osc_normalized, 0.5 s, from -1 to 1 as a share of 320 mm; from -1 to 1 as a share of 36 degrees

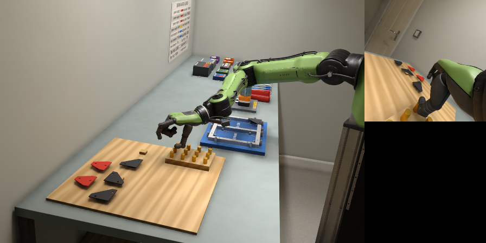R 525 -521 81, 48 -24 -84, 72 -44 54, 35, tips 15 12 111, 15 82 112, 6 43 74, -10 40 66. Base. Camera 1400 166 592, -76 -55 -36, -61 79 7

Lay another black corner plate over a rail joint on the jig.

[0.118, -0.062, -0.011, 0.156, 0.067, -0.476, 0.27, 0.000, 0.000, 0.000, 0.000, 0.000, 0.000, 0.000, 0.000, 0.000, 0.000, 0.000, 0.000, 0.000, 0.000, 0.000]
